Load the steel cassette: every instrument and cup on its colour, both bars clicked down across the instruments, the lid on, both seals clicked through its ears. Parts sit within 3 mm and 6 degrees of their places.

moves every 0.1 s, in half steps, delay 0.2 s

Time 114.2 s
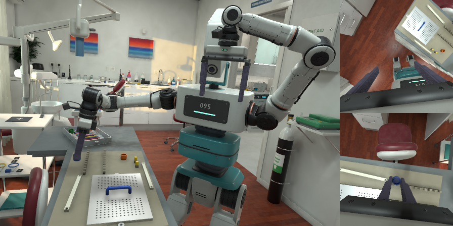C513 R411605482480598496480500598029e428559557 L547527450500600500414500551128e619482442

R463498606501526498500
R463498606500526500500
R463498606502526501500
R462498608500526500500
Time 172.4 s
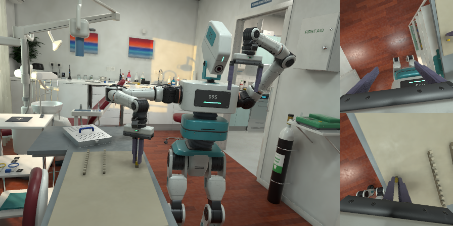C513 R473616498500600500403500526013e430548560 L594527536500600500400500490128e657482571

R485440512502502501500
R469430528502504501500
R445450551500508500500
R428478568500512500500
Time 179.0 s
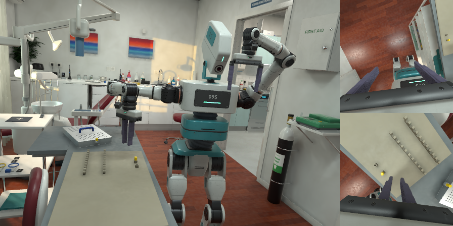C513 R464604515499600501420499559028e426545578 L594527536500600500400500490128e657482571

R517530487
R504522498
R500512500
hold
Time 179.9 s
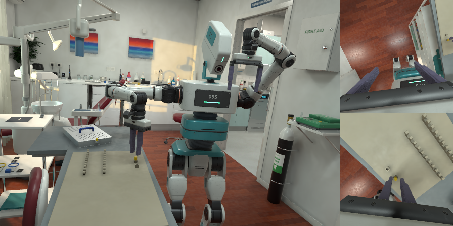C513 R469611510500600500420500559028e427546572 L594527536500600500400500491128e657482571

R502522501
R500522500
R500518500
R500512500
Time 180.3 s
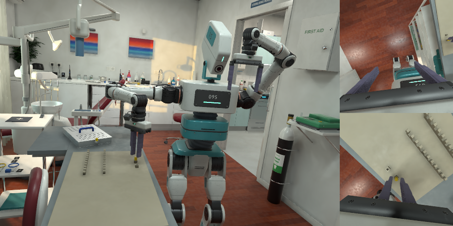C513 R470614510500600500419499559028e427547571 L594527536500600500400500491128e657482571

R500506500
R500502500
hold
R500500500500500500473
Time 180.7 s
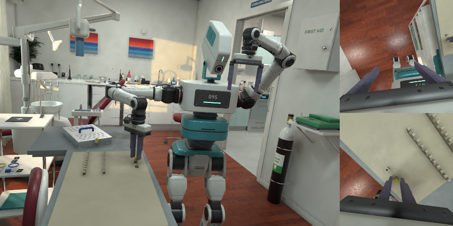C513 R470617510500600500419500559028e427547571 L594527536500600500400500490128e657482571

hold
hold
hold
hold
hold
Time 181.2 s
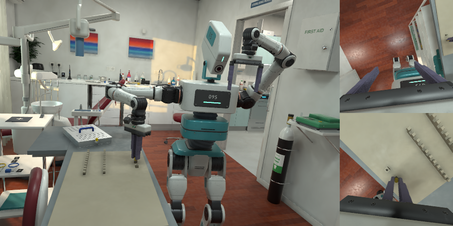C513 R470617510500600500419499559012e427547571 L594527536500600500400500490128e657482571

R500498500
R500484500
R500466500
R499436502
R494416506
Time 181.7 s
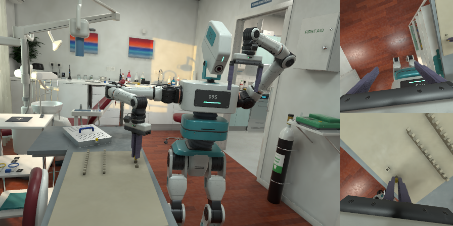C513 R470611510500600500419500559012e427546572 L594527536500600500400500491128e657482571

R472426527
R447450552
R431476568e490498597
R426494575e498502607
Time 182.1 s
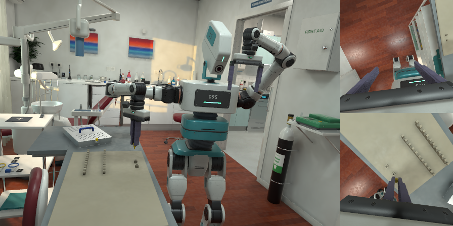C513 R464598516500600500419500559012e426544579 L594527536500600500400500490128e657482571

R425500576e506504609
R424500575e514506604
R424500575e523500601
R424502575e530484600
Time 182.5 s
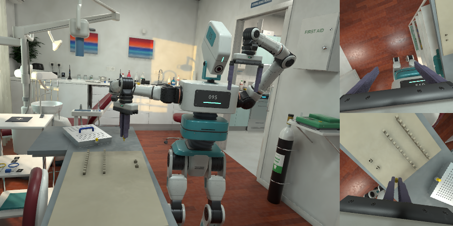C513 R448597532500600500419500559012e427545603 L594527536500600500400500491128e657482571

R422500574
R424500575e538478580
R424500575e541472572
R424498575e539484563
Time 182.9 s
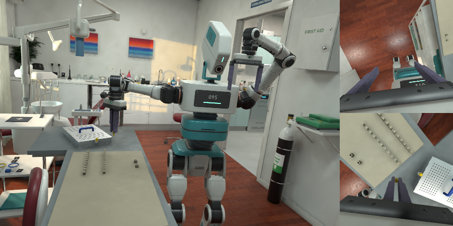C513 R431597549500600500419500559012e434542623 L594527536500600500400500490128e657482571

R424498575e532500548
R424500575
R422502574
R424500575
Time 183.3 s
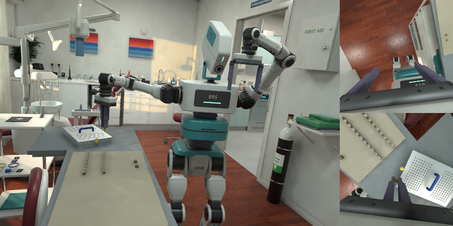C513 R414597565500600500419501559012e442540634 L594527536500600500400500491128e657482571

R424500575e516504519
R424500575
R424500575
R424500575
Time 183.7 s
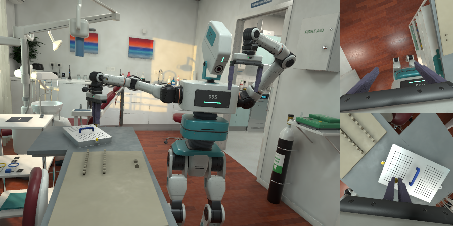C513 R398597582501600500419501559012e446541639 L594527536500600500400500490128e657482571

R422500574
R422500574e486498484
R422500574e484504481
R423500572
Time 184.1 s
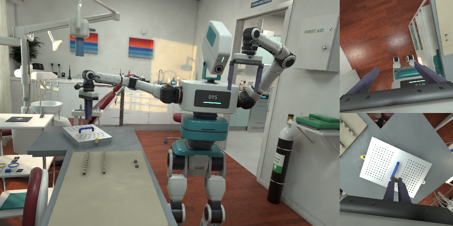C513 R379597601501600500420501559012e444540637 L594527536500600500400500491128e657482571

R422502574
R426508572
R442528553
R461548533
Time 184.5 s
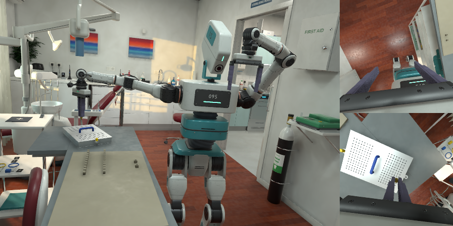C513 R365598615501600499420501559012e438539628 L594527536500600500400500490128e657481571

R479544515
R493530503
R499516497
R499508497
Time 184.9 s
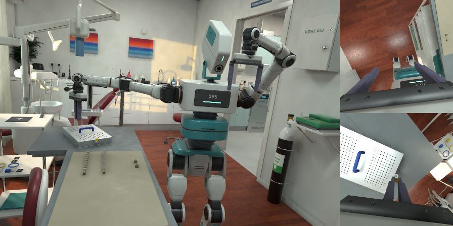C513 R360606620500600500419500559012e435543624 L594527536500600500400500491128e657481571

R498504499
hold
hold
hold
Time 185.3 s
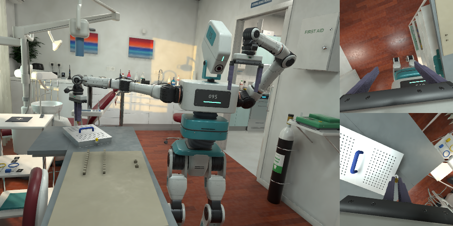C513 R360608620500600500419500559012e435543624 L594527536500600500400500490128e657481571

hold
R501512498
R502524497
R501526498
R500522500
R500518500
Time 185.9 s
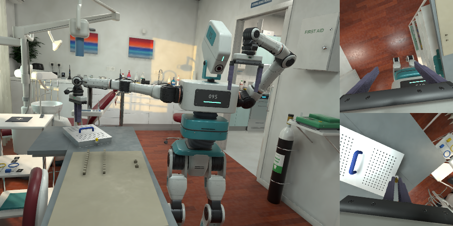C513 R360611619500600500419500559012e435545624 L594527536500600500400500491128e657481571

R500516500
R500516500
R500520500
R500526500
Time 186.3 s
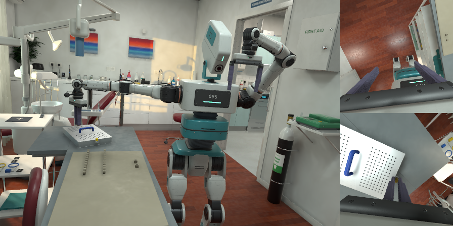C513 R360614619499600500419500559012e435546624 L595527536500600500400500491128e657481571

R500532500
hold
hold
hold
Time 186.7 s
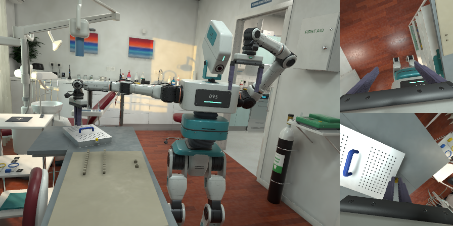C513 R360615619499600500420499559013e435547624 L595528536500600500400500491128e657481571

R500518500
R500512500
R500506500
R500500500501498498510e501508498
Re498504499
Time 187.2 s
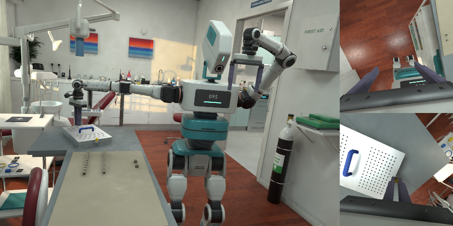C513 R360615619500600500419500559013e435547624 L595527536500600500400500490128e657482571

R500500500500500500500
hold
R500498500
R502486501
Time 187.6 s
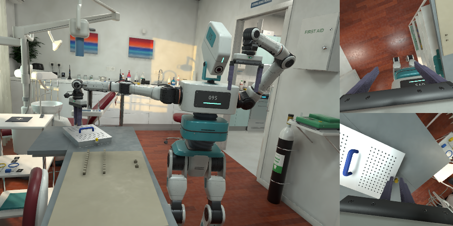C513 R360615619500600500419500559023e435547624 L594527536500600500400500491128e657483571

R502468501
R505442499
R514422497
R537418492e527466540
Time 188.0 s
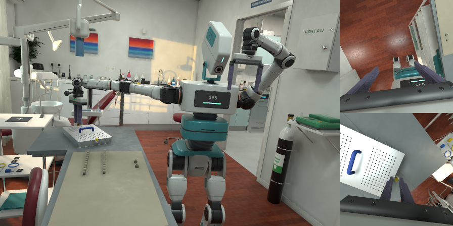C513 R360608619500600500419500559023e435543625 L594527536500600500400500491128e657482571

R558428486498500499528
R562442486
R557458488
R540474492
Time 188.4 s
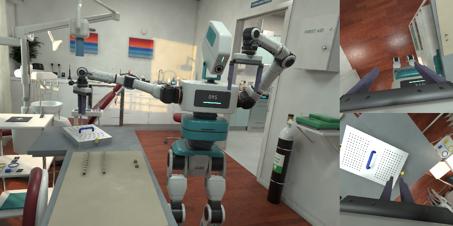C513 R370592617499600500419499559031e443537635 L594527536500600500400500490128e657482571

R524484496
R514492497
R507496497
hold
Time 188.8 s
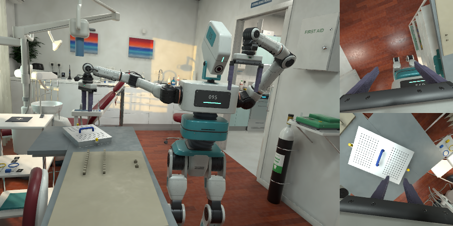C513 R377587615500600500419500559051e447535639 L594527536500600500400500491128e657482571

hold
hold
hold
hold
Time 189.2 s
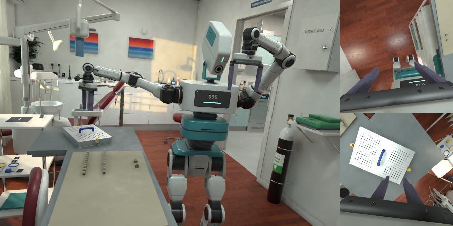C513 R377587615500600500419500559051e447535639 L594527536500600500400500491128e657482571

hold
hold
hold
hold
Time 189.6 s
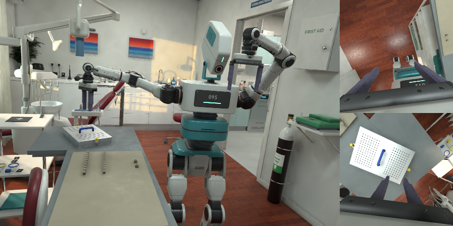C513 R377587615500600500419500559051e447535639 L594527536500600500400500491128e657482571

done
